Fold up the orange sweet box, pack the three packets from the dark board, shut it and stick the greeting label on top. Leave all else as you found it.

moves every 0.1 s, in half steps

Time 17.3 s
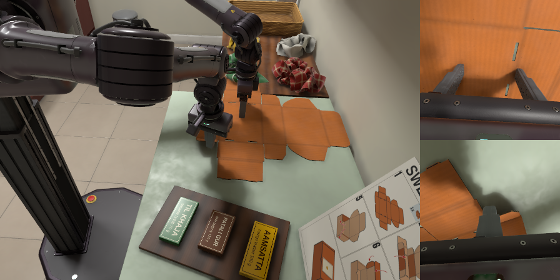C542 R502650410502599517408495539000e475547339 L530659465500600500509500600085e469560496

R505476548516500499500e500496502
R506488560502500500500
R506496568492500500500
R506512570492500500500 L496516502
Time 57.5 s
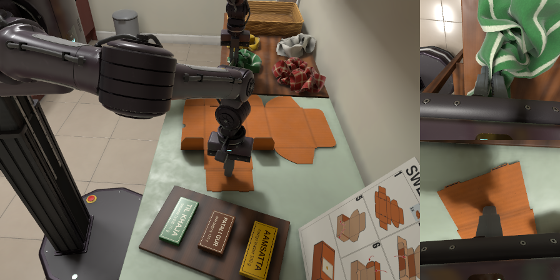C542 R514659389501600501403501523000e475552337 L525649530500600499600500494006e455552527

hold
hold
hold
hold
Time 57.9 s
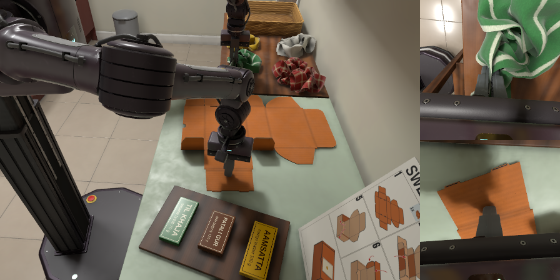C542 R514659389501600501403501523000e475552337 L525649530500600499600500494004e455552526

hold
hold
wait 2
L498500506
L499502510
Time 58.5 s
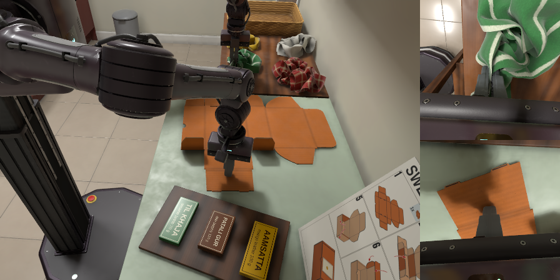C542 R514659389501600501403501523000e475552337 L525649530500600499600500494004e455552526

L499502512
L501502514504500498500
L501502516
L499502516
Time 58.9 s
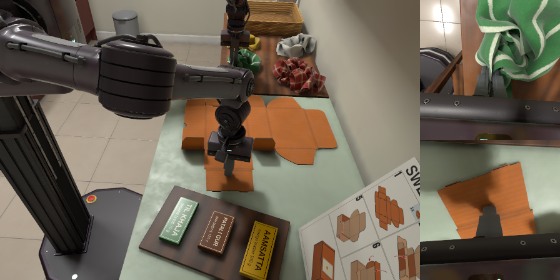C542 R514659389501600501403501523000e475552337 L525650532500600499600500493004e455553527

L499502518e504518496
L499502520
L497502524
L498502526
